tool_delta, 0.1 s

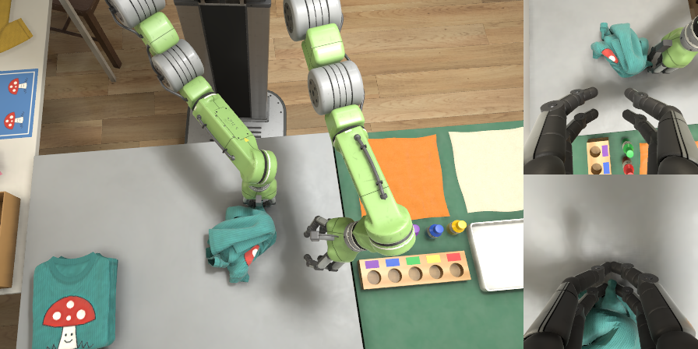R -2 1160 314, 2 100 -3, 100 -2 -3, 0, tips 18 -4 147, 18 5 148, -18 7 148, -18 -10 148. L 127 969 147, -42 91 1, 3 0 100, 37, tips 18 27 146, 18 -26 146, -18 -26 146, -18 26 146. Base. Camera 1179, 0 95 32, 100 0 0

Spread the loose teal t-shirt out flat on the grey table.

R504498492493490500500t500531478i500454463m500454463r500548463 L535492520500500500500t500500500i500500500m500500500r500500500 B500500500
